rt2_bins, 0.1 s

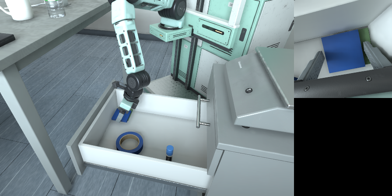R 662 113 28, 27 -30 -91, -71 -70 2, 83. Camera 918 763 656, -41 -67 -61, -85 52 0

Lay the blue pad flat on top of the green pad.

0 128 129 130 120 134 122 62
